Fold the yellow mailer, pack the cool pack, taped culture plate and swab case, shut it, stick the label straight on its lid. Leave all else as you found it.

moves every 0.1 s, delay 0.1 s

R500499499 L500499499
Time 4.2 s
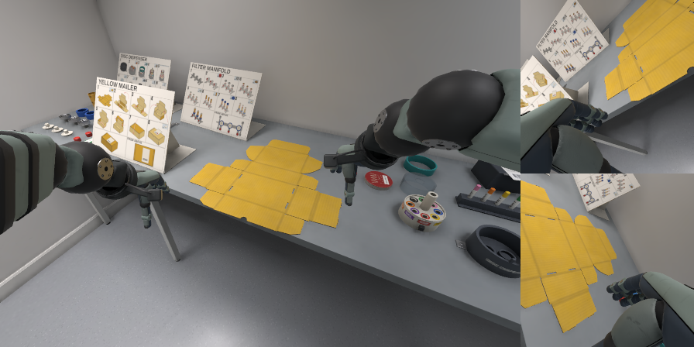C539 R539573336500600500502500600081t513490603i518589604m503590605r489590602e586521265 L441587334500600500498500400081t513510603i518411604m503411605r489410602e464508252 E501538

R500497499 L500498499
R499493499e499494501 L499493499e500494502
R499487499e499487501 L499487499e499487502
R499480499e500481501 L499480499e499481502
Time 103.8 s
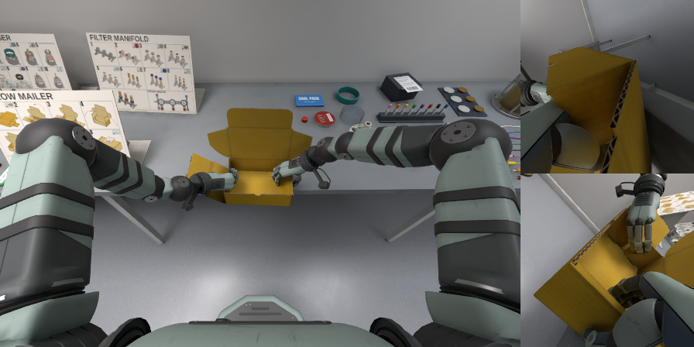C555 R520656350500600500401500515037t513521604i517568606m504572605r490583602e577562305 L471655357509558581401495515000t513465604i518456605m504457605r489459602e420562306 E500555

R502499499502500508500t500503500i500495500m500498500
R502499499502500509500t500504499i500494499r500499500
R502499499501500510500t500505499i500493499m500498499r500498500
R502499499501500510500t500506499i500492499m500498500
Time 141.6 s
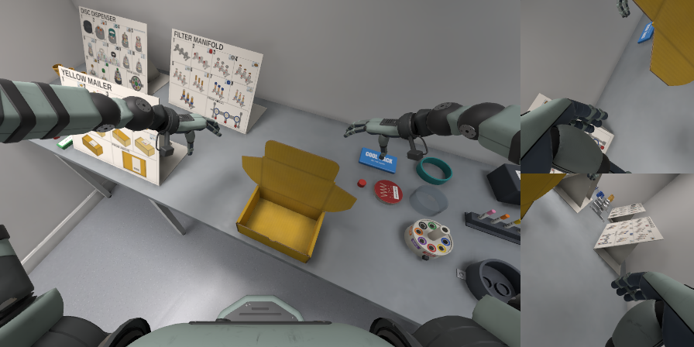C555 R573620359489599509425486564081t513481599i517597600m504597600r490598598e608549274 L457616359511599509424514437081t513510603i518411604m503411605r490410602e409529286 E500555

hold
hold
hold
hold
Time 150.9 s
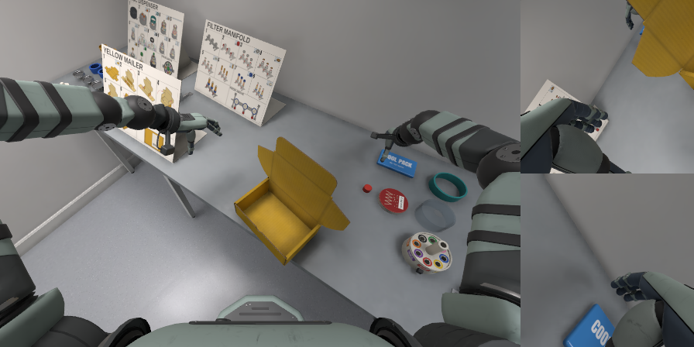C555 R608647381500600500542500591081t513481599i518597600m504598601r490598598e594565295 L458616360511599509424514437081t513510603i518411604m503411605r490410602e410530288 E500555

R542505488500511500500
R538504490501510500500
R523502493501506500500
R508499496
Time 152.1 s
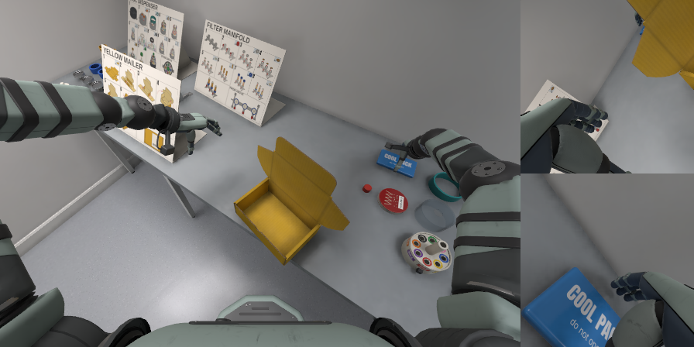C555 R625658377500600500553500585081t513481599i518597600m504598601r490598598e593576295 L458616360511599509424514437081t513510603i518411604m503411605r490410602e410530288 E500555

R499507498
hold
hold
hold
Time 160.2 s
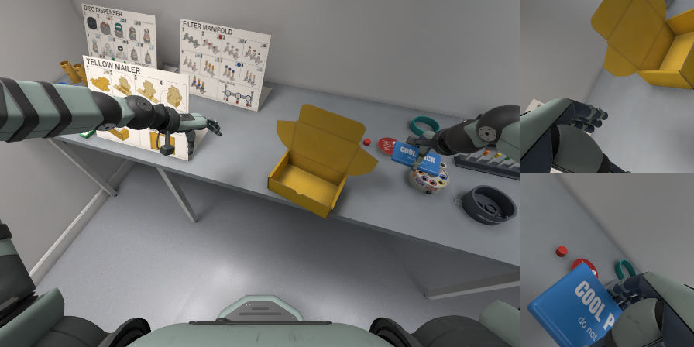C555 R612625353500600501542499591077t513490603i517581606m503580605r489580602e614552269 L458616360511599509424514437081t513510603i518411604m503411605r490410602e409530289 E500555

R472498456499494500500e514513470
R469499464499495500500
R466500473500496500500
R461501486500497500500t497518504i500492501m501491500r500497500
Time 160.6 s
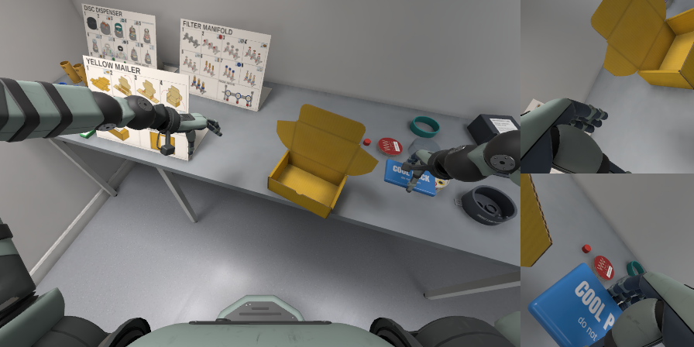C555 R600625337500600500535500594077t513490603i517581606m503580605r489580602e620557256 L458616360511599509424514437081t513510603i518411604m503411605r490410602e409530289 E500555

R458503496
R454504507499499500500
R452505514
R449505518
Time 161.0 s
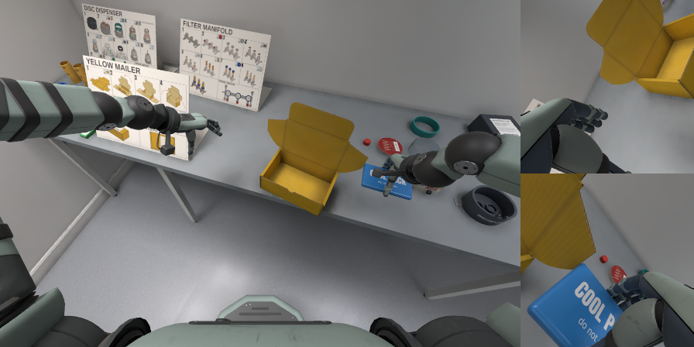C555 R582627337500600500533500594077t511490603i517580606m504580605r489580602e615550264 L458616360511599509424514437081t513510603i518411604m503411605r490410602e410530289 E500555

R449505519t500518504e458487550
R449505519
R449506519
R449505520
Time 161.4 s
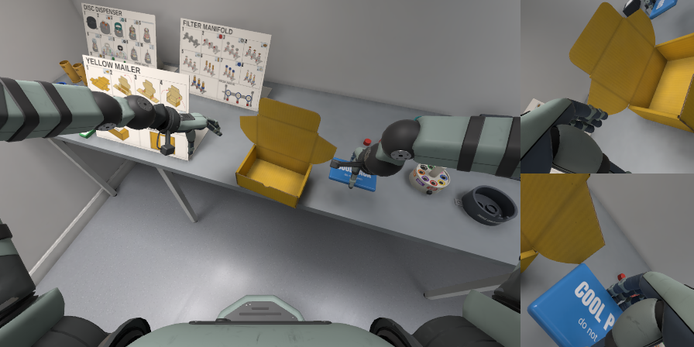C555 R561629345500600500533500594077t512490603i517580606m504580605r489580602e598543284 L458616360511599509424514437081t513510603i518411604m503411605r490410602e410530288 E500555

R450505519
R449505519
R451505518e454510524
R468503512
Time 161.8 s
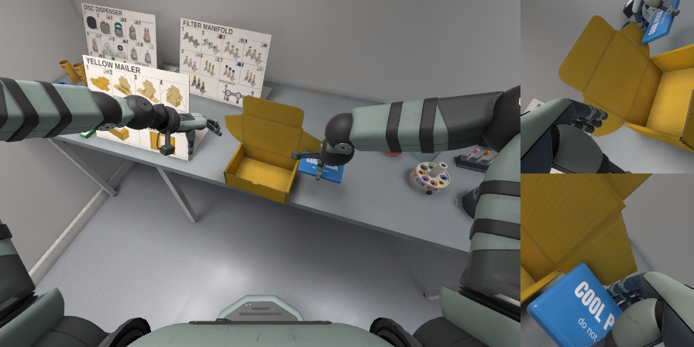C555 R538632354500600500533500594077t512490603i517580606m504580605r489580602e573543301 L458616360511599509424514437081t513510603i518411604m503411605r490410602e410530288 E500555

R488501504
hold
hold
hold
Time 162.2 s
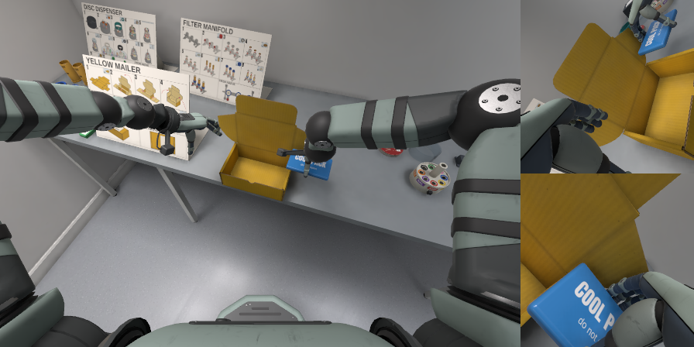C555 R535633355500600500533500594077t512490603i517580606m504580605r489580602e570544302 L458616360511599509424514437081t513510603i518411604m503411605r490410602e410530288 E500555

Rt501518504
R501499500
R502499500
hold
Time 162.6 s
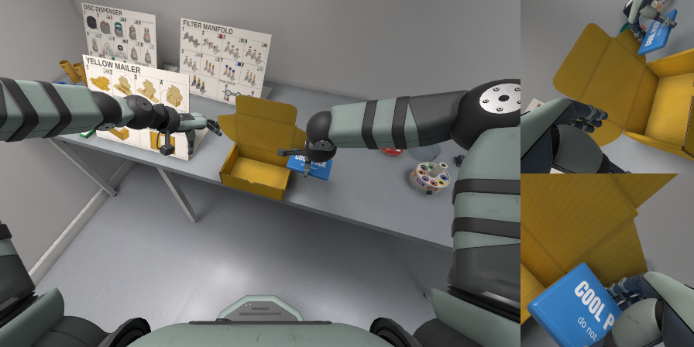C555 R535633356500600500533500594077t513490603i517581606m504580605r489580602e571544302 L458616360511599509424514437081t513510603i518411604m503411605r490410602e410530288 E500555

hold
hold
R499498487t498517504r500496500
R496497476
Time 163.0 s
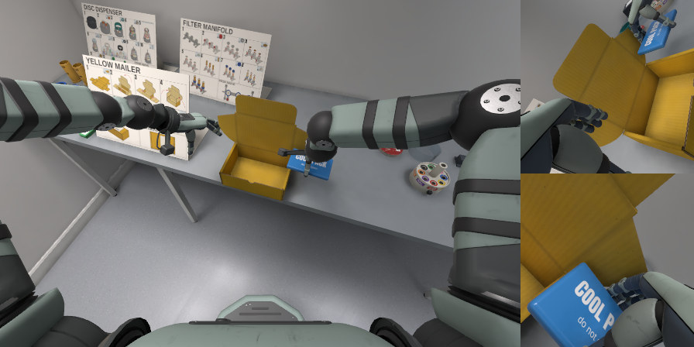C555 R535633355500600500533500594077t513490603i517581606m504580605r489580602e571545302 L458616360511599509424514437081t513510603i518411604m503411605r490410602e410530288 E500555

R490496476
R482496483
R471497496500499500500
R462498506
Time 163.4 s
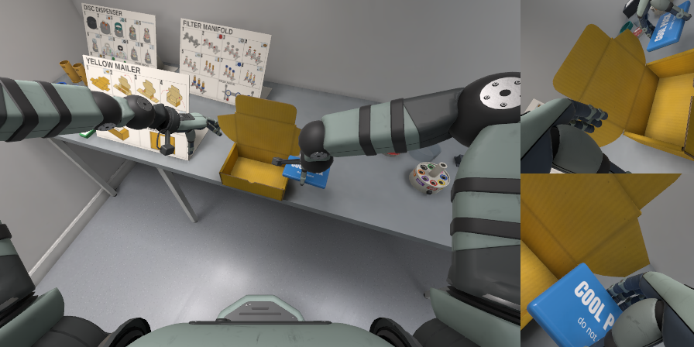C555 R530632348500600500533500594077t513490603i517580606m504580605r489579602e568542302 L458616360511599509424514437081t513510603i518411604m503411605r490410602e410530288 E500555

R457499512
R456499515
R455500517500499500500
R456500519e458516504
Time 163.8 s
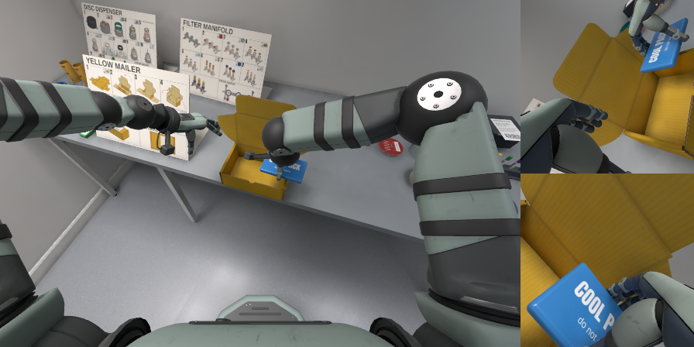C555 R512632353500600500532500595077t513490603i517580606m504580605r489579602e553544305 L458616360511599509424514437081t513510603i518411604m503411605r490410602e410530288 E500555

R458501521
R462502520
R476501513
hold
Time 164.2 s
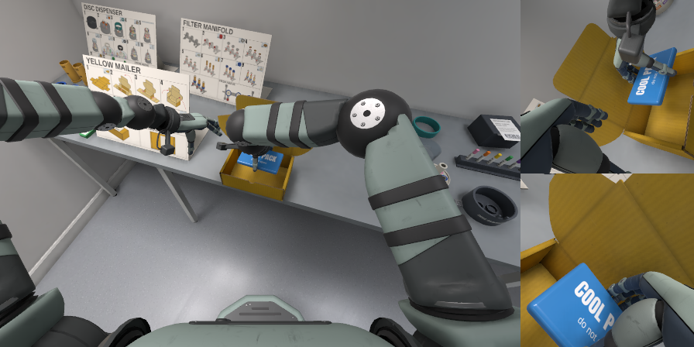C555 R495633361500600499531501595077t513490603i517580606m504580605r489579602e535550305 L458616360511599509424514437081t513510603i518411604m503411605r490410602e410530288 E500555

hold
hold
hold
R500499499
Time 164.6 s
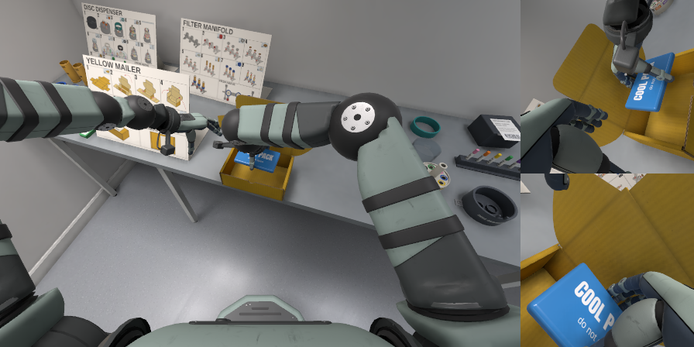C555 R495633362500600500531500595077t513490603i517580606m504580605r489579602e533551305 L458616360511599509424514437081t513510603i518411604m503411605r490410602e410530288 E500555

R499510500t497518504i500493501m500492500r501496501
R499528500
R500539500
R501540500t499517504r500497500
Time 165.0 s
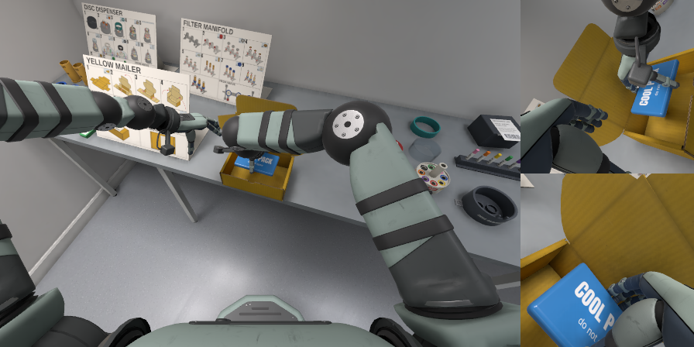C555 R494640363500600500531500595078t511490603i518580606m504580605r490580602e532555306 L458616360511599509424514437081t513510603i518411604m503411605r490410602e410530288 E500555

R501535499
R501531498
R501525498
R501520499
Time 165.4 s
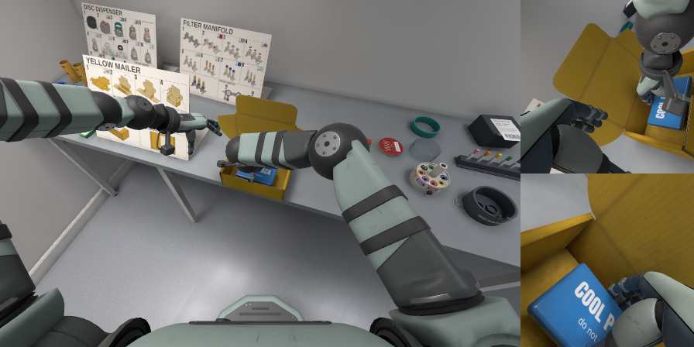C555 R494655363500600500531500595078t511490603i518580606m504580605r489580602e529565306 L458616360511599509424514437081t513510603i518411604m503411605r490410602e410530288 E500555

R501513499
Rt500517504
hold
hold
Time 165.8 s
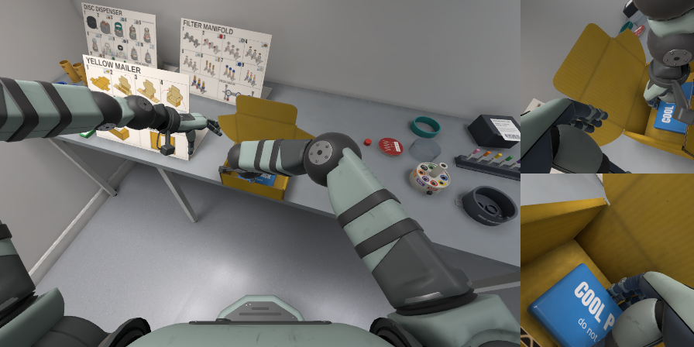C555 R494660363500600500531500595078t512490603i518580606m504580605r489580602e527570306 L458616360511599509424514437081t513510603i518411604m503411605r490410602e410530288 E500555

hold
R501499499t500513504i500494501m500494500r500498500
Rt500504501i500498500m500498500r500499500
Rt499500500i500501500m500501500r500501500
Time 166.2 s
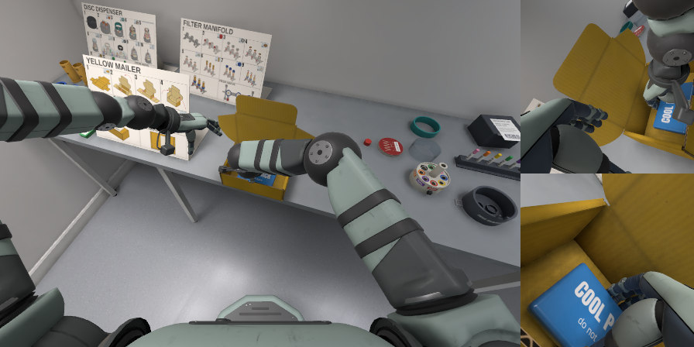C555 R494660363500600500531500595078t512489603i518581606m504580605r489580602e527570306 L458616360511599509424514437081t513510603i518411604m503411605r490410602e410530288 E500555

Rt499500500
Ri500501500m500501500r500502500
Rt500499499i500501500m500501500
Rt500496499i500503500m500503500r500503500
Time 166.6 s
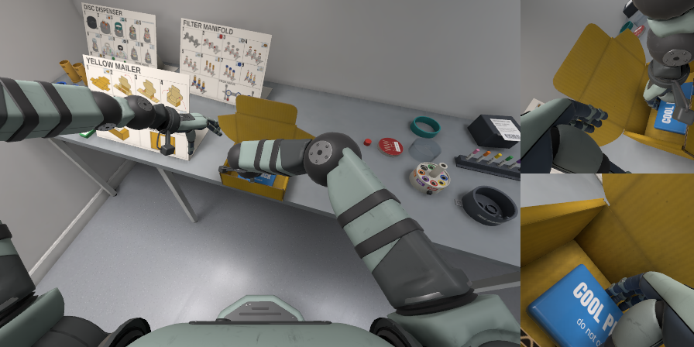C555 R494660363500600500531500595080t512489603i518582606m504581605r489581602e527570306 L458616360511599509424514437081t513510603i518411604m503411605r490410602e410530288 E500555

Rt501495497i500507498m500508500r500507500
Rt501497499i500507498m500509499r500509499
Rt501500500m500507499r500508499
Rt500502501i500503499
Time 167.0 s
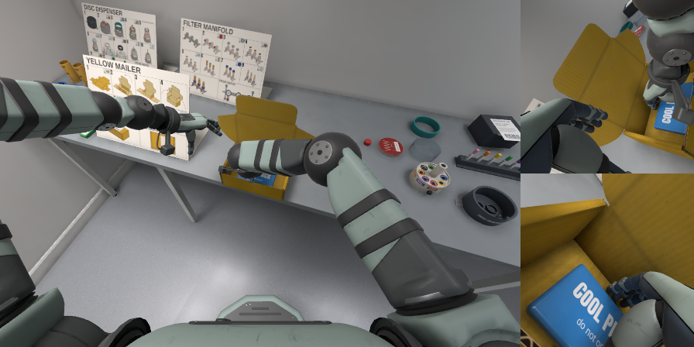C555 R494660363500600500531500595081t512484601i518589604m504589605r489589602e527570306 L458616360511599509424514437081t513510603i518411604m503411605r490410602e410530288 E500555

Rt500503501
hold
hold
R501485498
R501469498
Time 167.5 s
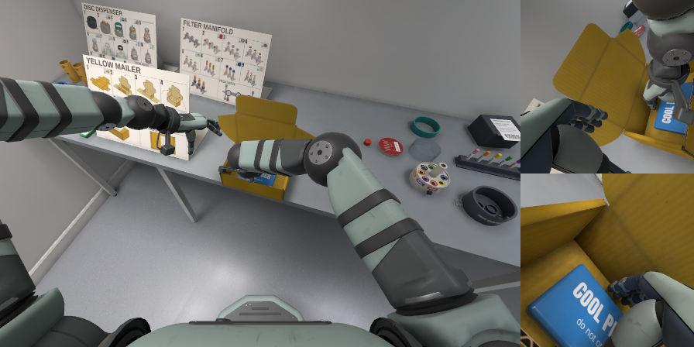C555 R494658363500600500531500595081t513488602i518591604m503591605r489592601e528569306 L458616360511599509424514437081t513510603i518411604m503411605r490410602e410530288 E500555

R502455499
R505451497e513469500
R513455491
R522463484
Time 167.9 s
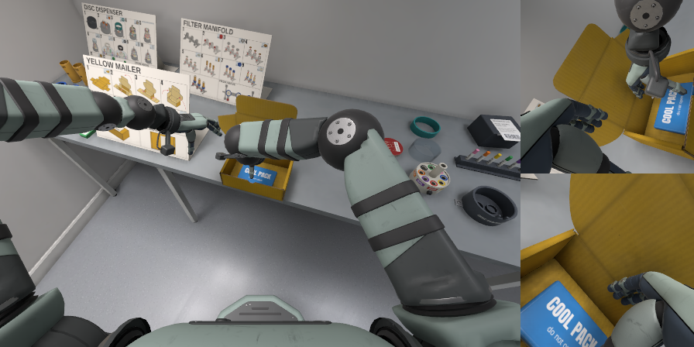C555 R495642362500600500531500595081t513488602i518591604m503591605r489592601e531559306 L458616360511599509424514437081t513510603i518411604m503411605r490410602e410530288 E500555

R533473476
R540479471
R543483468
R541485469e536473489
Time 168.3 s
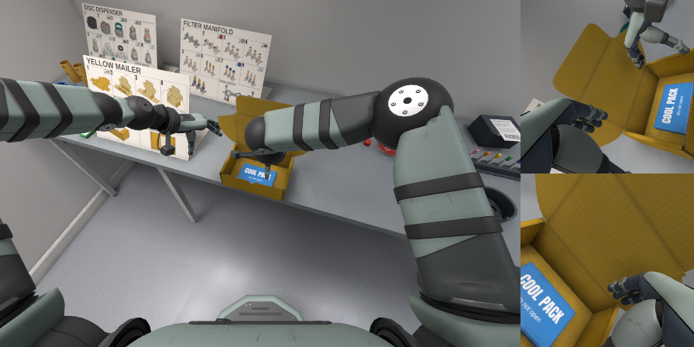C555 R508631352500600500531500595081t513488602i518591604m503591605r489592601e545546306 L458616360511599509424514437081t513510603i518411604m503411605r490410602e410530288 E500555

R527490479e520481491
Re506492496
hold
hold
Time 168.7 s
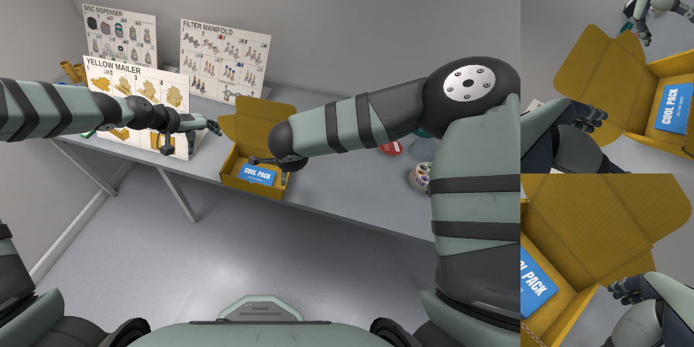C555 R517628346500600500531500595081t513488602i518591604m503591605r489592601e555538303 L458616360511599509424514437081t513510603i518411604m503411605r490410602e410530289 E500555

hold
hold
R517495493t500497499i500503498m500503498r500503498 L485500483500499501500
R532490488t500493496i500508495m500507495r500506496 L468502468499499501500
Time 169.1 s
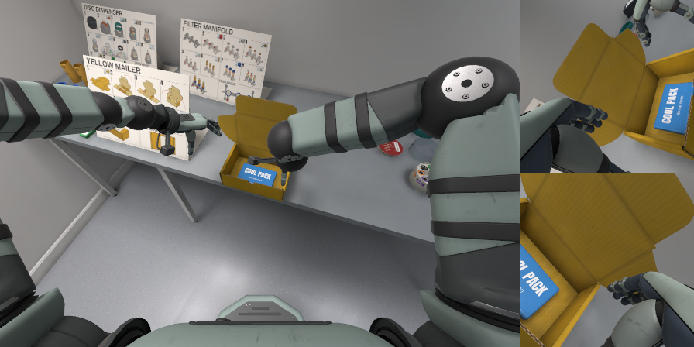C555 R517628346500600500531500595081t513488602i518591603m503592605r489592601e555538302 L458616360511599509424514437081t513510603i518411604m503411605r490410602e410530288 E500555

R540486486t501490494i500513492m500510493r500507495 L459502460498499502500
R539486485t499492495i500513492m500508495r500508495 L460502460498499502500
R539488486i500509494m500505497 L460503461498498502500
R536489488t500498499i500505496r500503498 L461503462498498502500
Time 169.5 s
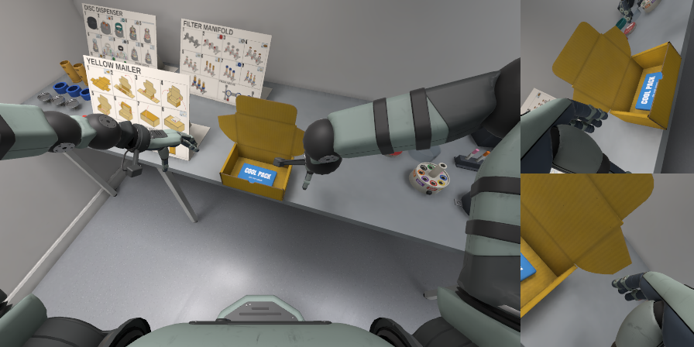C555 R533623341500600500531500595081t512478597i518601599m503601598r489601596e569534298 L441617345508599507425511435081t513510603i518411604m503411605r490410602e400527277 E500555

R523493493i500503497 L461503462
R509497497i500503497 L460503462498499502500
Ri500503497 L460504462498498502500
L459504462498498502500e497491473
